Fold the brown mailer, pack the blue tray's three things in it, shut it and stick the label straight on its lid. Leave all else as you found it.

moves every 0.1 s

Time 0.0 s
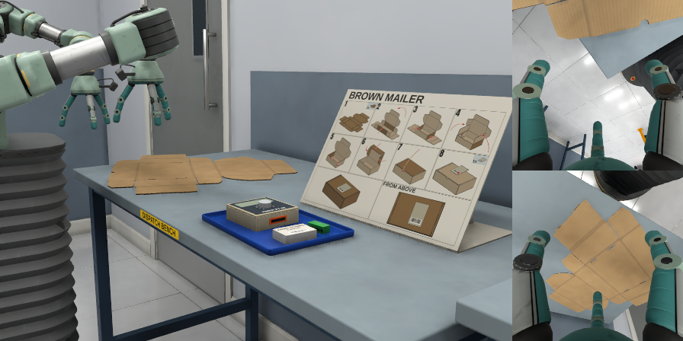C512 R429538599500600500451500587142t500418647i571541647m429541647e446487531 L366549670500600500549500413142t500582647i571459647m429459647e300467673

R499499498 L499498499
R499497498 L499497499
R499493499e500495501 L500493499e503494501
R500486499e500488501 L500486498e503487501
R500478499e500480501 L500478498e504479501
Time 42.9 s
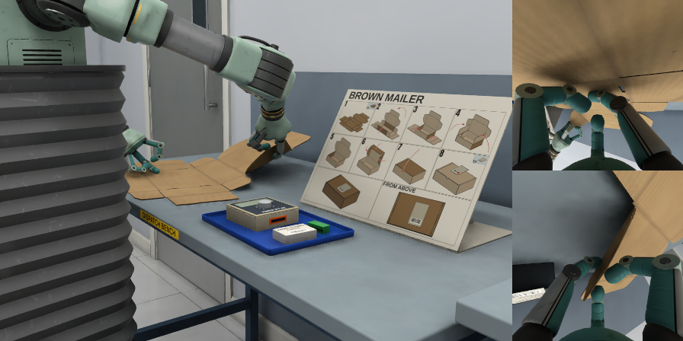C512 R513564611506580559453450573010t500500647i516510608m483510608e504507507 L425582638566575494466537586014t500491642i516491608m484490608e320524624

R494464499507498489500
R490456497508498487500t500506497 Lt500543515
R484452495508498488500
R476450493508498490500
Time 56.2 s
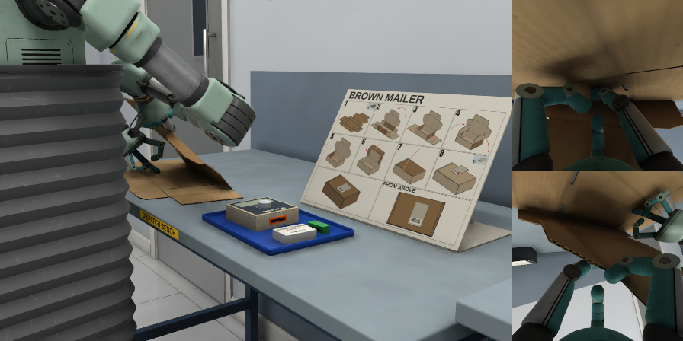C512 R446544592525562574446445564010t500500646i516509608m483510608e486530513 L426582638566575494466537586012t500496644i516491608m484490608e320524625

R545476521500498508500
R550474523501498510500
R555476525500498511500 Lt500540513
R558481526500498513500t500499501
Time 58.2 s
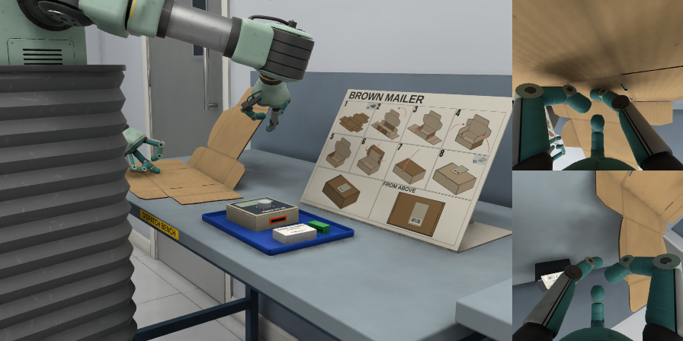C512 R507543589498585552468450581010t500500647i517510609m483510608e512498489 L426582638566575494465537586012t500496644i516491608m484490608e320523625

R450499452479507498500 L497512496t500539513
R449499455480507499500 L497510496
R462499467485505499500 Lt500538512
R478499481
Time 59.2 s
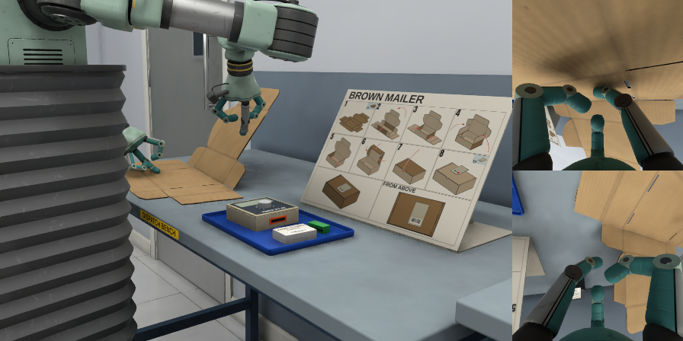C512 R492544574502594533474469591010t500500647i517510609m483510608e514490489 L426581637565575494465537586009t500501646i516491608m484490608e320523625

R498499501 Lt500531510
hold
R497499501 Lt500530511
R498499501
Lt500530511
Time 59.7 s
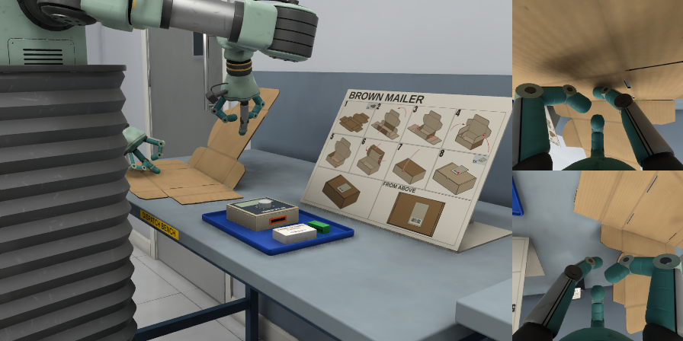C512 R492543574502594533474469591010t500500647i517510609m483510608e514490489 L426581637565575494465537586009t500500646i516491608m484490608e320523625

hold
hold
L497509498
L498506497t500530510
L499503496t500530510
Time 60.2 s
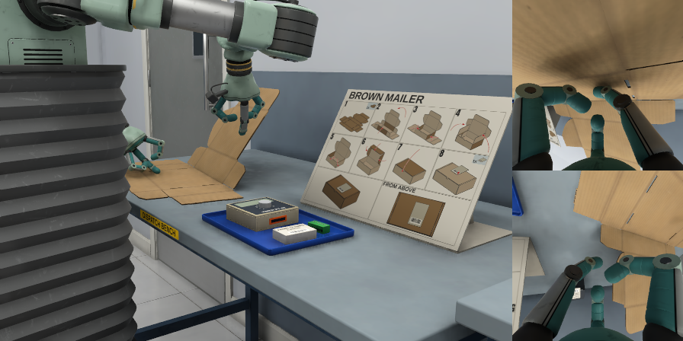C512 R492543574502594533474469591010t500500647i517510609m483510608e514490489 L426580637565576494465537586009t500501647i516491608m484490608e320523625

R496500499499500500500 L500501495t500530509
R481507495497501501500 L501498495
R463515490494501501500 L501494496t500524507
R449521486492501502500 L501487498500498503500
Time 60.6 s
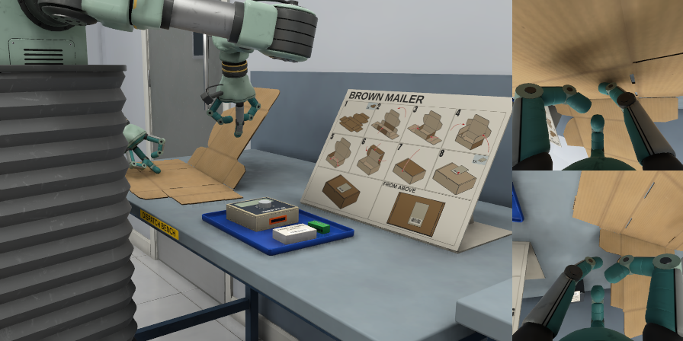C512 R487545573502595530475471592010t500500647i517510609m483510608e514490491 L426578635564576494465536586017t500513652i516491608m484490608e320522625

R442523484491500502500 L501480496499494504500t500516505
R440524483491500502500 L502477496497486507500t500510503
R442523482491500502500 L504476493495478510500t500495499
R458516486 L505479491494473513500t500481495
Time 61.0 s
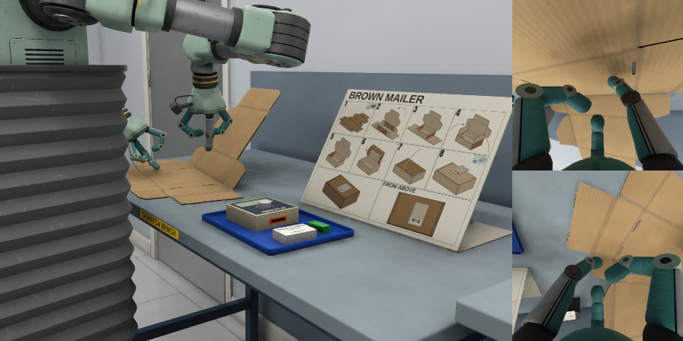C512 R469553568500598521475480595010t500500647i517510609m483510608e512492500 L427573634560580499453536580026t500525656i516491608m484490608e322520627

R476509491496500501500 L506481491494470514500t500479494
R491503495 L507482491494469515500t500484494
L507483493494468515500t500489495
L507483493494468515500
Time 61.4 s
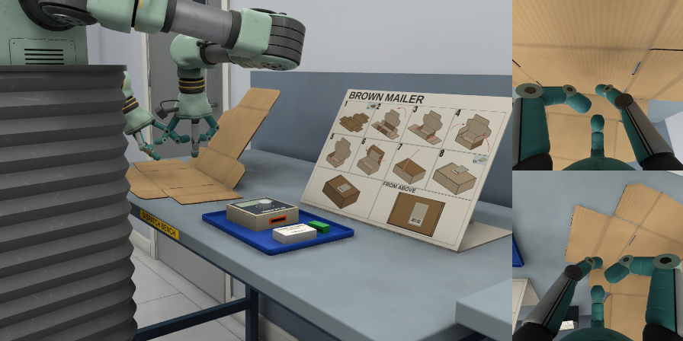C512 R463556566499599517476483595010t500500647i517510609m483510608e510493503 L428568632545589510424532557011t500504649i516491608m484490608e332520630

L507483493494468515500
L507483493493468515500e550491510
L506484493494469514500
L504488495496477510500
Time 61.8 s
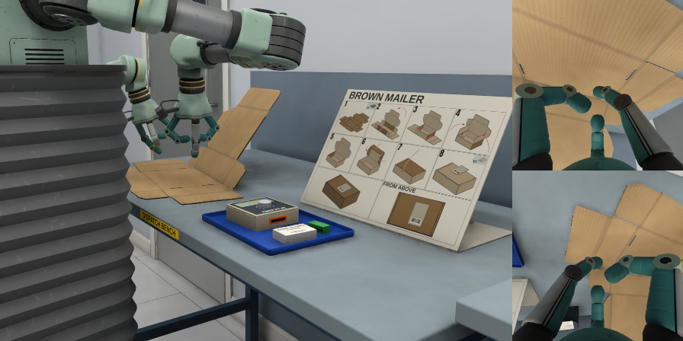C512 R463556566499599517475483595010t500500647i517510609m483510608e510493503 L430563630526596515406521525009t500500647i516491608m484490608e347518634

L502492497498487506500
hold
hold
hold
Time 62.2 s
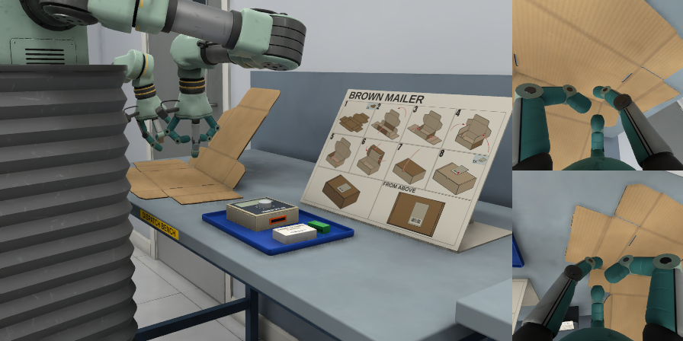C512 R463556566499599517475483595010t500500647i517510609m483510608e510493503 L430562630519597515402517514009t500500647i516491608m484490608e351516635

hold
L500499499
hold
R500499498 L500500499
L500500499
R500498498 L500500499
R500498498
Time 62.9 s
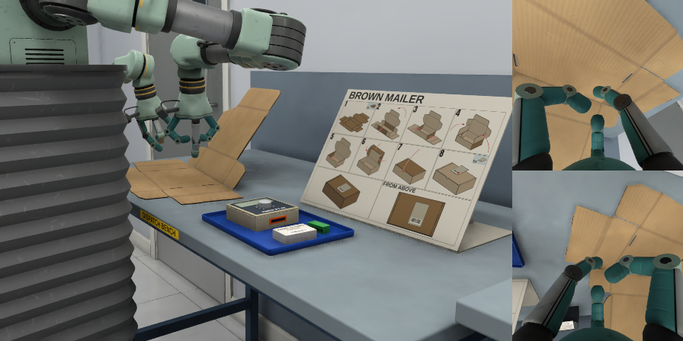C512 R463556565499599517475483595010t500500647i517510609m483510608e510493503 L431562630519597515402517514009t500500647i516491608m484490608e351516635

hold
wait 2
B500502497
B499510488
B499523474
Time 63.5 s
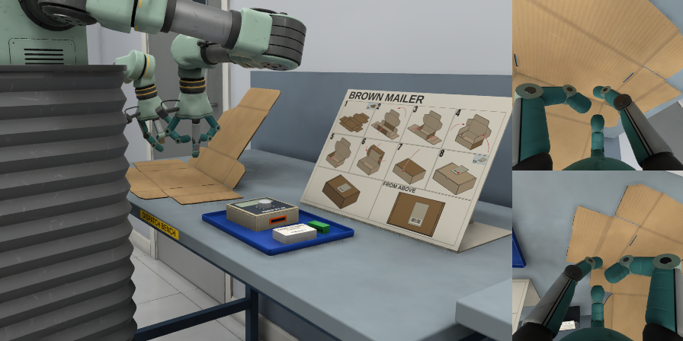C512 R463556565499598517477483596010t500500647i517510609m483510608e509493502 L432562630519597515403516515009t500500647i516491608m484490608e352516636

R497499501 B499535460
B498545449
B498552440
B499557434
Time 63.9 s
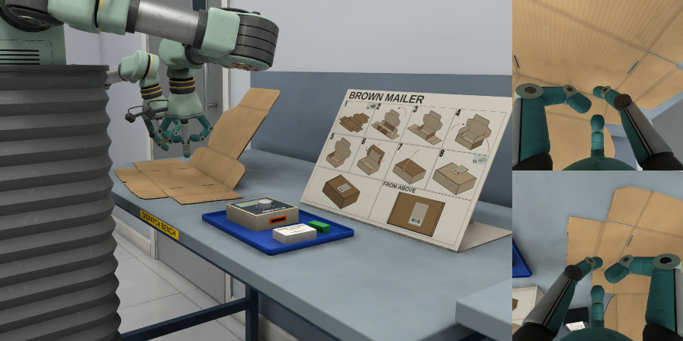C512 R457556565502599517491483598010t500500647i517510609m483510608e494493497 L435562634521597512406517529009t500500647i516491608m484490608e358516652

B499559432
B499557434
B499552439
B499546447
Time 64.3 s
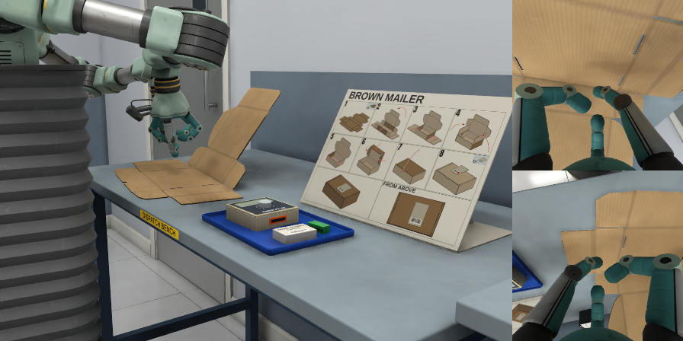C512 R450556567505599516510483598010t500500647i517510609m483510608e473493492 L442562639523597508413517547009t500500647i516491608m484490608e370516671

B499537458
B499525471
B499512485
hold
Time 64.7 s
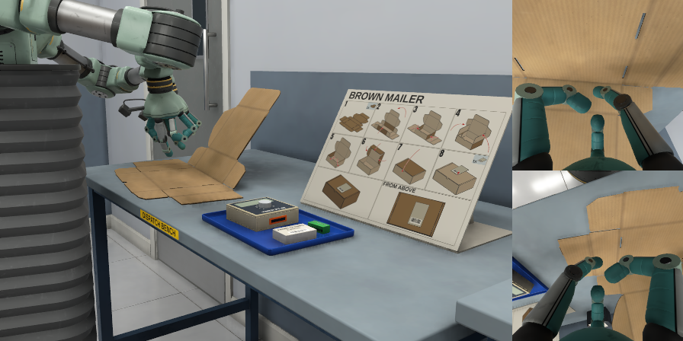C512 R447556569507599515519484597010t500500647i517510609m483510608e462493491 L446562641524597505418517555009t500500647i516491608m484490608e377516679

hold
hold
hold
hold
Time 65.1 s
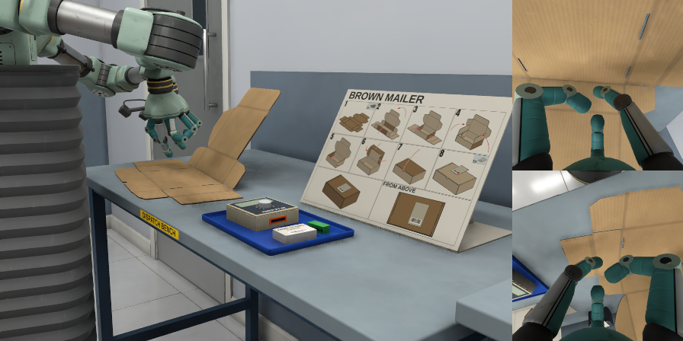C512 R447556567506598516519483597010t500500647i517510609m483510608e463493491 L446562640524597506418517555009t500500647i516491608m484490608e377516679

hold
hold
hold
R480506506500506501500 L499502498498489503500
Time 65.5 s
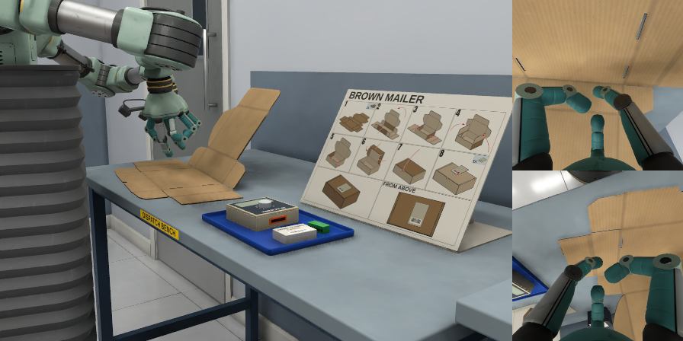C512 R447556568507599516519483597010t500500647i517510609m483510608e463493491 L446562640524597506418517555009t500500647i516491608m484490608e377516679

R460513514500512502500 L498507499496478505500
R444519521499516502500 L497511500495469507500
R438520525499518502500 L496512501494465508500
R439520530499518502500 L497512501494464508500
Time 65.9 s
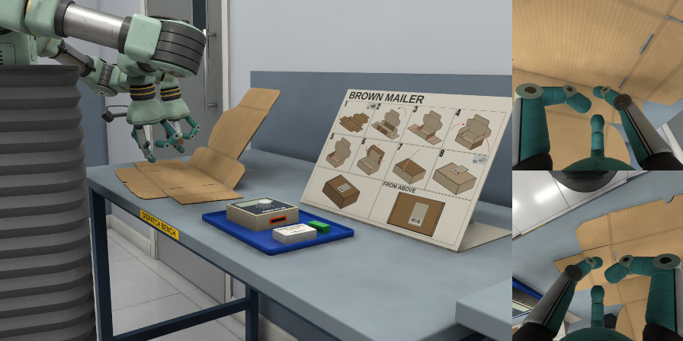C512 R433561573507599514534485593010t500500647i517510609m483510608e463497504 L445565640516599506405513530009t500500647i516491608m484490608e379515678

R442520535499518503500e487521569 L497513500494464508500
R449519542498517503500e482520572 L497515499494464509500
R454518549498516503500e477518572 L497517499494465508500
R460516555498515502500e473515570 L497524500495472507500
